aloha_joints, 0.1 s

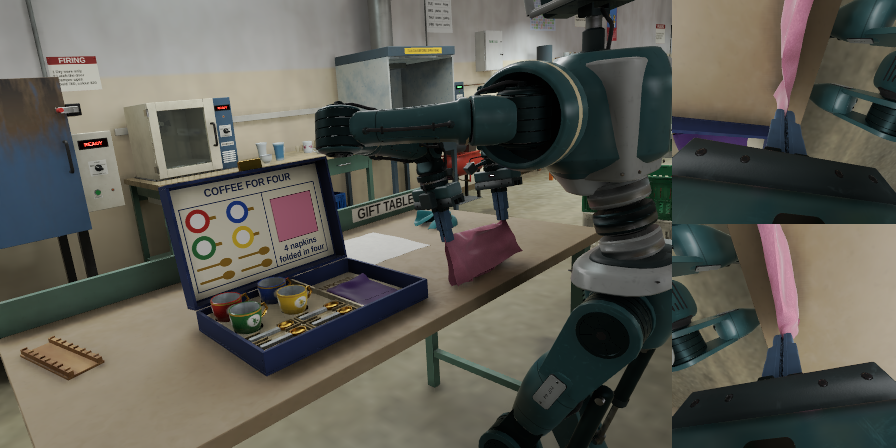R joints 87 43 -102 129 -90 77 -3, 289 -116 124, -17 8 -98, 98 -3 -18, 2. L joints 92 40 -107 126 -86 74 -7, 298 111 124, -18 -7 -98, -98 2 18, 2. Torso joints 420. Base. Camera -370 1011 449, 74 -63 -24, -66 -74 -10
[1.610, 0.703, -1.860, 2.203, -1.510, 1.288, -0.128, 0.02, 1.525, 0.754, -1.776, 2.249, -1.563, 1.342, -0.051, 0.02, 0.420, 0.000, 0.000, 0.000]

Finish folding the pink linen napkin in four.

[1.592, 0.687, -1.864, 2.141, -1.509, 1.287, -0.173, 0.01, 1.508, 0.747, -1.779, 2.188, -1.560, 1.337, -0.107, 0.04, 0.419, 0.000, 0.000, 0.000]
